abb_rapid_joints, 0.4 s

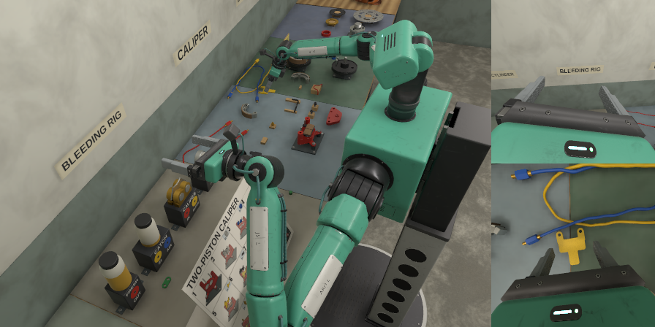R joints 80 58 -92 69 -89 56 -6, 736 -501 35, 36 12 -92, 29 -96 -1, 78. L joints 8 73 45 142 57 -76 -150, 444 437 499, 99 9 -7, 7 -97 -22, 110. Torso joints 636. Base. Camera -42 897 1099, 40 -58 -71, -86 -51 -6
T_ROB_R: MoveAbsJ [79.7,57.5,-91.6,68.6,-88.5,55.9,-6.5], vmax, fine, tool0;
T_ROB_R: g_MoveTo 78.0;
T_ROB_L: MoveAbsJ [7.9,73.4,45.4,142.1,56.9,-76.4,-150.0], vmax, fine, tool0;
T_ROB_L: g_MoveTo 110.0;
Set_torso [636.3];
Set_base [0.0,0.0,0.0];

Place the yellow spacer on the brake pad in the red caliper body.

T_ROB_R: MoveAbsJ [79.0,56.7,-91.7,67.9,-88.7,55.2,-6.3], vmax, fine, tool0;
T_ROB_L: MoveAbsJ [7.9,73.4,45.3,142.0,56.9,-76.4,-150.0], vmax, fine, tool0;
Set_base [-0.1,0.0,0.0];
